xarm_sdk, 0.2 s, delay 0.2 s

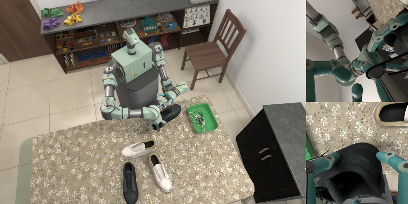R 517 -162 244, -5 20 -98, -83 -55 -7, 88, tips 0 -46 146, 42 25 147, -53 29 146. L 469 -104 368, 2 -100 1, 20 0 -98, 10, tips 0 1 147, 16 -10 109, -17 -9 108. Base. Camera 994 -568 1564, -41 32 -85, 64 77 -1
right.set_servo_cartesian([517.0, -161.5, 244.4, -175.9, 11.2, -55.7])
right.set_gripper_position(525)
right.move_thumb(0.0, -45.9, 146.2)
right.move_index(42.2, 24.8, 146.6)
right.move_middle(-53.2, 29.1, 146.3)
left.set_servo_cartesian([468.7, -103.9, 367.6, -89.5, 11.4, -178.5])
left.set_gripper_position(58)
left.move_thumb(0.0, 0.7, 146.9)
left.move_index(16.3, -9.8, 108.7)
left.move_middle(-16.6, -9.1, 108.4)
base.move(0.0, 0.0, 0.0)

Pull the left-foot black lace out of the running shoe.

right.set_servo_cartesian([517.1, -161.6, 244.5, -175.8, 11.2, -55.8])
right.set_gripper_position(436)
right.move_thumb(-1.0, -22.0, 140.3)
right.move_index(15.6, 12.4, 141.2)
right.move_middle(-17.2, 6.0, 138.3)
left.set_servo_cartesian([453.8, -101.9, 382.3, -90.2, 12.9, -178.4])
left.set_gripper_position(61)
left.move_thumb(0.0, -0.9, 146.2)
left.move_index(16.3, -9.8, 109.0)
left.move_middle(-16.7, -9.1, 108.4)
base.move(0.0, -0.1, 0.0)
